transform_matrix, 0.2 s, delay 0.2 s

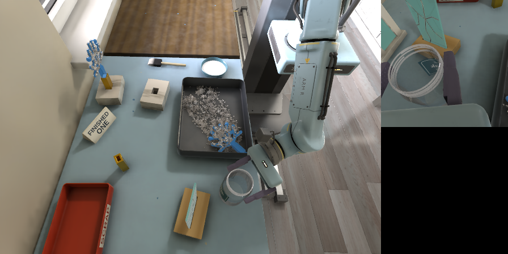R 692 -389 118, 39 -89 -22, -91 -41 1, 72. Base. Camera 865 -497 614, -51 0 -86, -2 100 1
matrix: 0.100 -0.914 0.393 0.692 -0.202 -0.405 -0.892 -0.389 0.974 0.010 -0.225 0.118; gripper: 0.072
base: 0.000 0.000 0.000

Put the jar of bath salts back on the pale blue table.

matrix: 0.100 -0.914 0.393 0.683 -0.202 -0.405 -0.892 -0.370 0.974 0.010 -0.225 0.131
